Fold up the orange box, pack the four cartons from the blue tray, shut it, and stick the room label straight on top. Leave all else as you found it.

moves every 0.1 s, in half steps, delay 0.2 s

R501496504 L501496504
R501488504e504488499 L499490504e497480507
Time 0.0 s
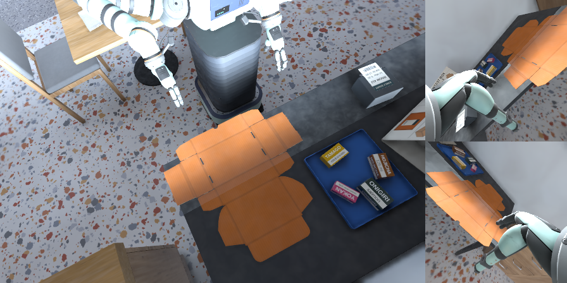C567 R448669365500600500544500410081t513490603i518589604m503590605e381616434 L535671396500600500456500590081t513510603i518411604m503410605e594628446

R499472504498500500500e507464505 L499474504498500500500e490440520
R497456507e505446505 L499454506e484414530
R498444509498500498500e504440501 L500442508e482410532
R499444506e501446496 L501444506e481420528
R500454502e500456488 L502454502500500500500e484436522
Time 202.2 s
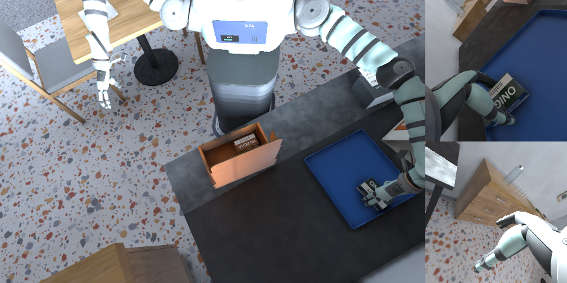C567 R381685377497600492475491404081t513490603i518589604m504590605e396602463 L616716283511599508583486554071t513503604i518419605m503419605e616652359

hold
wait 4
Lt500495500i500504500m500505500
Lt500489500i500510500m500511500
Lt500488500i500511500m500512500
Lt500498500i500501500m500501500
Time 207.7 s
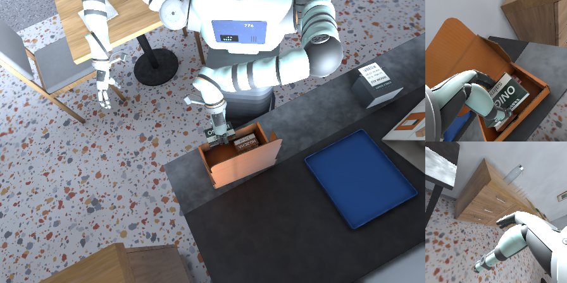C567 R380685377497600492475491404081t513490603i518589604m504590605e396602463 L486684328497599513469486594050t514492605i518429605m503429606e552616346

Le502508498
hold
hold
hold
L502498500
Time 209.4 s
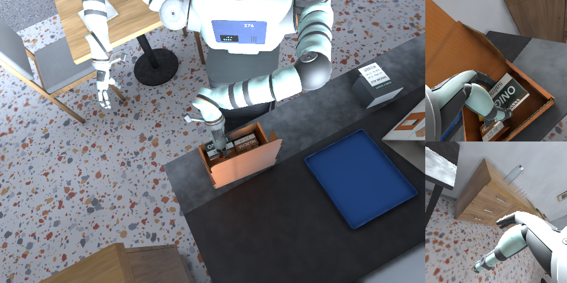C567 R380685377498600492475491404081t513490603i518589604m504590605e396602463 L485694322495599513464487592050t514492605i518429605m504429605e549623344

L500576502500502500500
L502570502
L503556504
L503538504498500500500
L502518502
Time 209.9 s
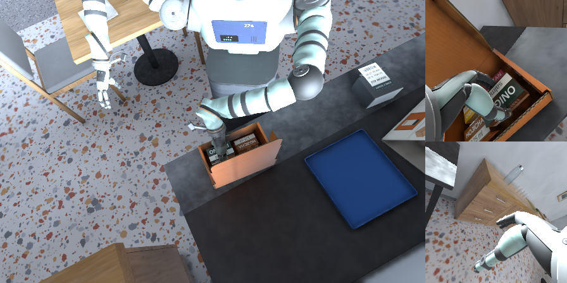C567 R380686377498600492475491404081t513490603i518589604m504590605e396602463 L484710322496599513465486593050t514492605i518429605m504429605e547634342

hold
hold
Lt500479497m500508499
hold
L502502502
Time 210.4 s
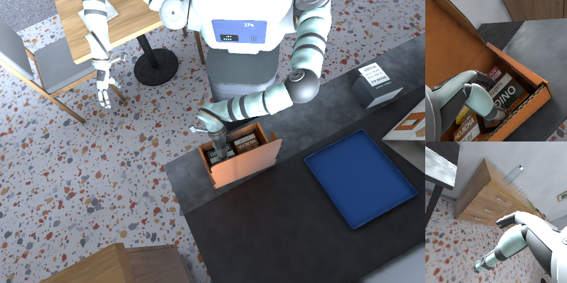C567 R380685377498600491475491404081t513490603i518589604m504590605e396602463 L484715322496599511465488593050t514492605i518429605m504429605e546637342

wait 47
L502496502500500500500
hold
L502498500
hold
hold
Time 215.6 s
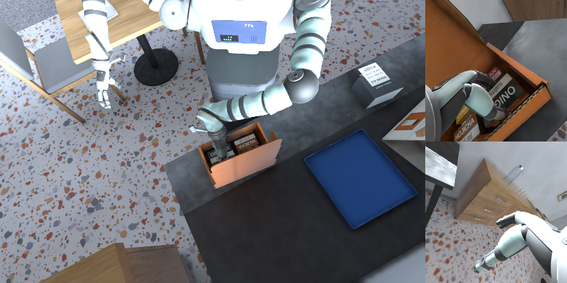C567 R380686377498600492475491404081t513490603i518589604m504590605e396602463 L484715322497599511465489593050t513492604i518429605m503429605e546637342

L502496502500500500500
hold
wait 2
Lt500488499i499508500m500505500
Lt500498500i500501500m500501500
Lt500501500i500499500m500499500
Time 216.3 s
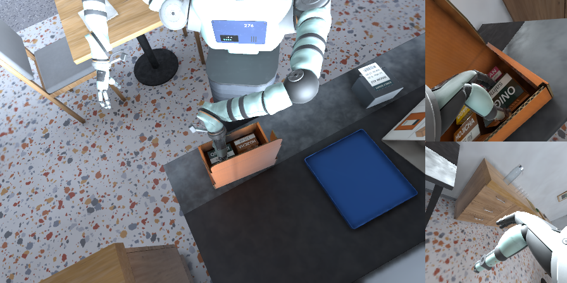C567 R380685377498600492475491404081t513490603i518589604m504590605e396602463 L484715322497599511465489593050t513492604i518429605m504429605e546637342

Lt500501500i500499500m500499500
R510490490 L502488502502500502500t500501500i500499500m500498500
R529472460498498500500 L502464502i500499500
R546456432496498501500 L502434502
R550452425494498501500 L503410504m500501500
